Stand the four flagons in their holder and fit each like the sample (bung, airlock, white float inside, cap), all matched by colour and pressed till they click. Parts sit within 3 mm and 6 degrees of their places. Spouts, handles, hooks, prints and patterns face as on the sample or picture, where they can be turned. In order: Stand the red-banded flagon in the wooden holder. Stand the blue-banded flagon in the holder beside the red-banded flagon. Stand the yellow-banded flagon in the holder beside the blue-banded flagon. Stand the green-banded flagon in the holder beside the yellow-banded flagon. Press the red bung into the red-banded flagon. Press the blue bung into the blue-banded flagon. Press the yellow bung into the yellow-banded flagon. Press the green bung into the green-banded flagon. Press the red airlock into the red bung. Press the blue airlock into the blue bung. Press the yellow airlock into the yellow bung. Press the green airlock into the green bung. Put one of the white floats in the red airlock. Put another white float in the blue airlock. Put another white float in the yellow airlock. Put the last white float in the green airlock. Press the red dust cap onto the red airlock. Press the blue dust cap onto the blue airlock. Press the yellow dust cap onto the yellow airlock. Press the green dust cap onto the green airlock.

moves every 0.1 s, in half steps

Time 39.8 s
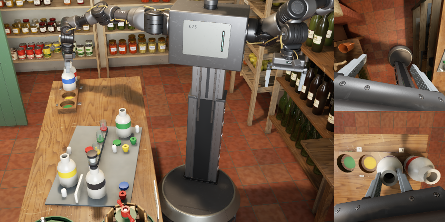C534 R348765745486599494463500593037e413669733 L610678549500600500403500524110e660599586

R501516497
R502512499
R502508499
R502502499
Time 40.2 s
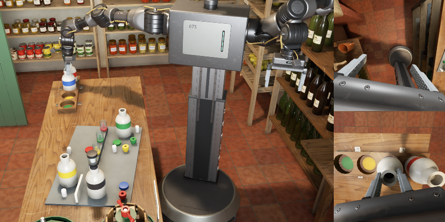C534 R348768745486599494463500593037e412672732 L610678548500600500403500524110e660599586

hold
hold
hold
R500496500
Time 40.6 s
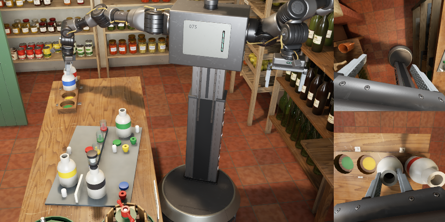C534 R348768745486599494463500593037e412672731 L610679549500600500403500524110e660599586

hold
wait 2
R502494499
hold
hold
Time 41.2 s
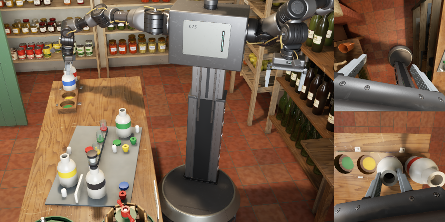C534 R348768745486599494463500593037e412672732 L610678549500600500403500524110e660599586

hold
R502492499
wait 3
R502498499500500500515
hold
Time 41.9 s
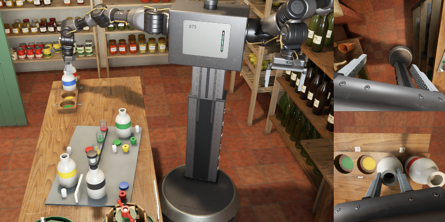C534 R348768745486599494463500593037e412672731 L610678549500600500403500524110e660599586

hold
hold
R500500500
R501484502
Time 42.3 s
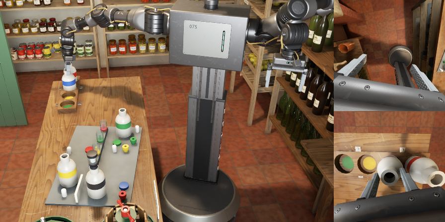C534 R348767745486599494463500593052e412672731 L610679548500600500403500524110e660599586

R502464499
R507448481
R511442457500498500500
R516454426500496500500
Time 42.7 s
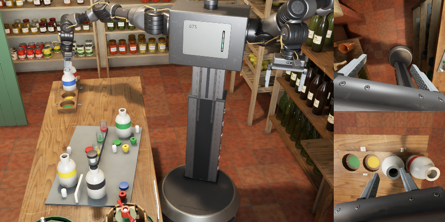C534 R348760743486599494463500593052e415665736 L610678549500600500403500524110e660599586

R522470403500496500504
R522486390500496500500
R523494388500496500500
R523498386500494500500
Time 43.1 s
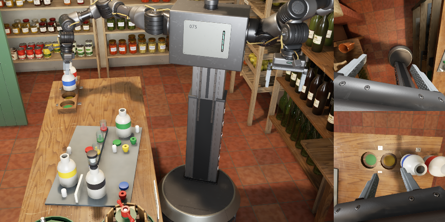C534 R353754720486599495460499592056e418662739 L610678548500600500403500524110e660599586

R525500387499494498500
R523498388497494499500
R523498388498494501500
R525498387500494500500
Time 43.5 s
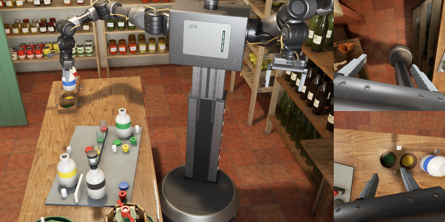C534 R358754697486599494456500590056e414663735 L610678548500600500403500524110e660599586

R525498387500492500500e463510455
R524498390499492498500e464510451
R523498388499492498500e462504445
R523498388500492500500e459500437
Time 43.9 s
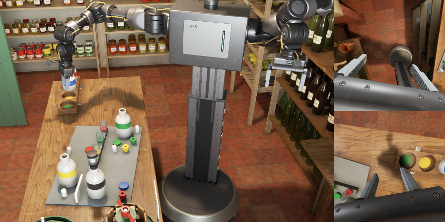C534 R363753674487599493452500588056e406665724 L610678548500600500403500524110e660598586

R523498388500492500500
R523496388500492500500
R525498387499492498500
R525498387498492501500
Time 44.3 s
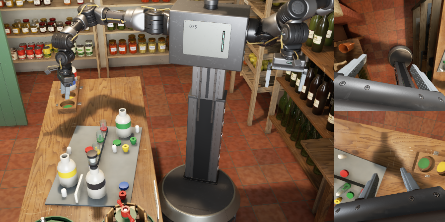C534 R368753651487599493447499585056e398663709 L610678548500600500403500524110e660599586

R523498388498494501500
R524498390500492500500
R525498387500492500500
R525498387500492500500
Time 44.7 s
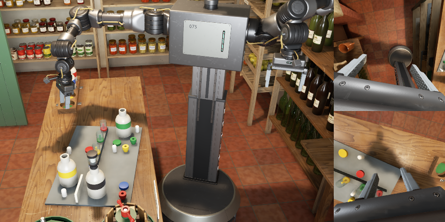C534 R372753631487599492443499582056e392662689 L610678549500600500403500524110e660599586

R523498388500494500500
R523496388499494498500e494490393
R526496389500492500500e499488391
R524496390500492500500e508490391
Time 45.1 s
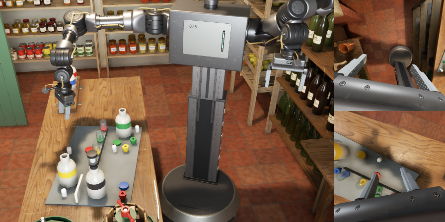C534 R377752607488599491439500579056e390660666 L610678548500600500403500524110e660598586

R524498390500494500500e516494390
R525496385498494501500
R525498387498494501500
R525498387500494500500
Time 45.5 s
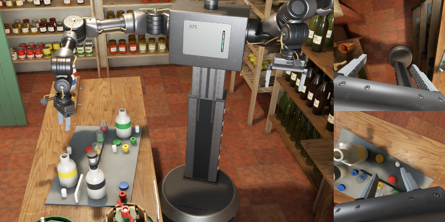C534 R382752584488599490435500576056e395659644 L610678548500600500403500524110e660599586

R524498390500494500500
R523498388500494500500
R523502392500496500500e562504390
R522506403498496501500
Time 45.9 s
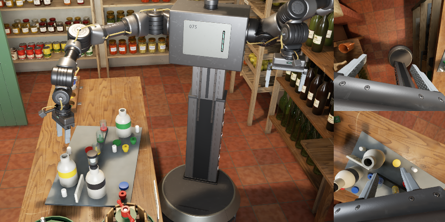C534 R388752559489599491432500573056e405661621 L610678548500600500403500524110e660598586

R518510417
R513516441
R508518460501498502500
R502512480
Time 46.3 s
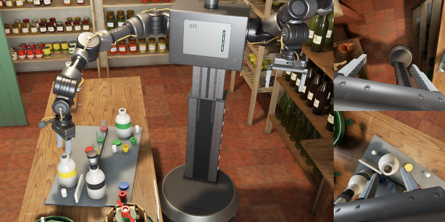C534 R391755545489599490431500572056e416664607 L610679548500600500403500524110e660598586

hold
hold
hold
hold
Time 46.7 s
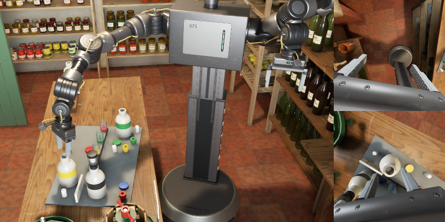C534 R391756545489599490431499572056e418665606 L610678548500600500403500524110e660598586

R497530499
R497556499
R498562501
R499544498
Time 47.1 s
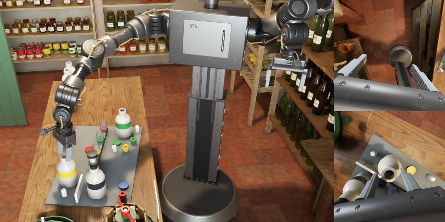C534 R390764544489599490431499572056e421671604 L610679548500600500403500524110e660598586

R500524500
hold
hold
R500498500499500498469
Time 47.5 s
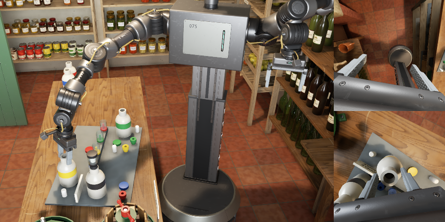C534 R390767544489599490431499572056e422674603 L610678548500600500403500524110e660598586

hold
R500500500500500500500
hold
hold
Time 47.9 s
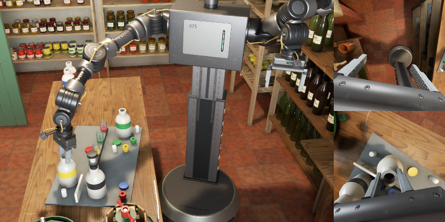C534 R390767544489599490431500572037e422674603 L610679548500600500403500524110e660598586

hold
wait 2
R499478509
R496458522
R487444552
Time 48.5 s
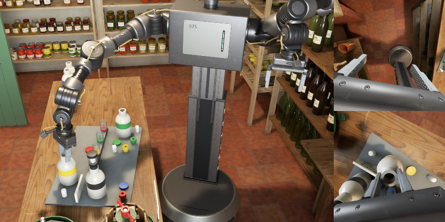C534 R390766545489599490431499572037e418671606 L610679548500600500403500524110e660598586

R483444585e412444599
R475452608e414454613 Le499504504
R478462616e425464616
R476468617e437474618
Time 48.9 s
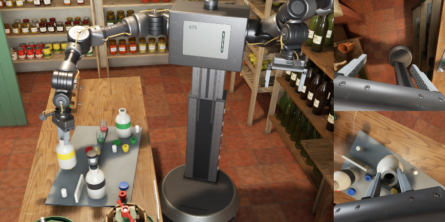C534 R385756565489599490431500572037e401662627 L610678549500600500403500524110e659599586

R477472614e449480619
R477478612e461488617
R477486614e469492615
R476492617e475498615
